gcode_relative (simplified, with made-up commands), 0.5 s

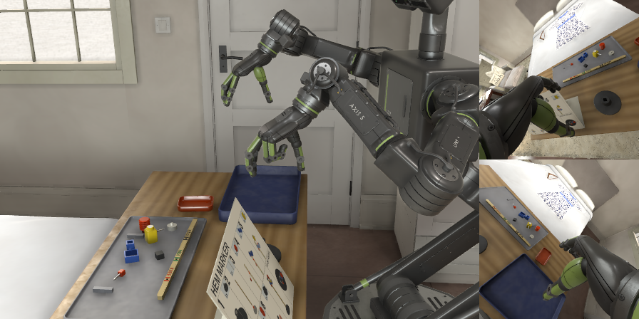R 455 -118 326, 0 0 -100, 100 0 0, 96, tips 15 -12 123, 21 106 124, 4 106 125, -13 107 122, -28 104 102. L 451 252 272, 0 0 -100, -100 0 0, 89, tips 15 6 124, 23 -96 126, 6 -100 125, -10 -40 67, -21 -39 60. Base. Camera 671 1340 712, -12 -93 -35, -99 14 -3

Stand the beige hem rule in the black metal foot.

T2 G91 G1 X42.0 Y-47.9 Z-49.4 A-0.2 B-0.4 C-3.8 S44.6
T2 M100 (thumb) 0.0 -18.7 0.5
T2 M100 (index) 0.7 17.9 0.2
T2 M100 (middle) -0.1 18.5 0.1
